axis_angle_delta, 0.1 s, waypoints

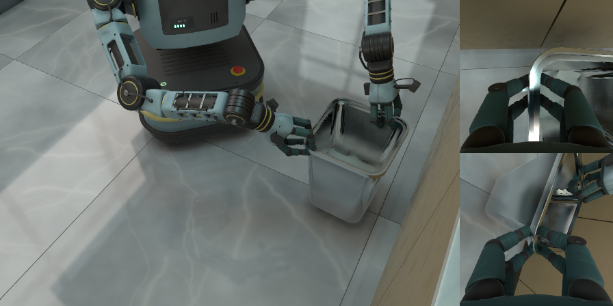R 543 197 303, 21 78 -59, 16 57 81, 5, tips 20 -13 129, 19 9 129, -19 13 128, -19 -10 132. L 526 436 292, 39 17 -90, 65 -75 14, 0, tips 18 7 130, 19 -7 129, -19 -8 130, -19 6 126. Camera 1228 -177 1142, -64 15 -75, 25 97 -2

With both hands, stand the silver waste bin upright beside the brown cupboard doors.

right position: -3.7 7.6 -1.0; rotation: 0.09 0.07 0.99 3.1; gripper: 0.0; thumb: -0.1 2.2 -1.2; index: 0.1 -3.0 -2.0; middle: 0.1 -2.9 -1.6; ring: 0.1 4.0 -3.3
left position: -2.9 7.3 -1.0; rotation: -0.04 0.14 -0.99 0.7; thumb: 0.0 -2.5 -1.6; index: 0.0 2.8 -2.0; middle: 0.0 3.5 -2.6; ring: 0.0 -2.3 -1.6
